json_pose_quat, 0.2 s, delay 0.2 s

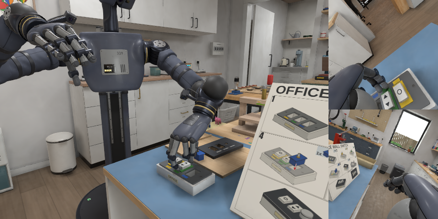R 638 -118 302, 28 43 -86, 86 28 42, 96, tips 15 -12 123, 21 106 124, 4 106 125, -13 107 122, -28 104 102. L 635 117 49, 2 -2 -100, -35 94 -2, 40, tips 15 -19 124, 23 -74 125, 6 -74 125, -10 -41 60, -22 -40 55. Base. Camera 1099 -92 315, -92 31 -23, 32 95 -2
{"right": {"position": [0.638, -0.118, 0.302], "rotation": [0.001, -0.536, -0.801, -0.265], "gripper": 0.096, "thumb": [0.015, -0.012, 0.123], "index": [0.021, 0.106, 0.124], "middle": [0.004, 0.106, 0.125], "ring": [-0.013, 0.107, 0.122], "little": [-0.028, 0.104, 0.102]}, "left": {"position": [0.635, 0.117, 0.049], "rotation": [0.006, -0.179, 0.984, -0.010], "gripper": 0.040, "thumb": [0.015, -0.019, 0.124], "index": [0.023, -0.074, 0.125], "middle": [0.006, -0.074, 0.125], "ring": [-0.010, -0.041, 0.060], "little": [-0.022, -0.040, 0.055]}, "base": [0.000, 0.000, 0.000]}

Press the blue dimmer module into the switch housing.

{"right": {"position": [0.638, -0.118, 0.301]}, "left": {"position": [0.625, 0.129, 0.087], "rotation": [0.008, -0.221, 0.975, -0.007], "gripper": 0.049, "thumb": [0.015, -0.013, 0.124], "index": [0.023, -0.080, 0.125], "middle": [0.006, -0.081, 0.125], "ring": [-0.010, -0.040, 0.065], "little": [-0.021, -0.038, 0.058]}}
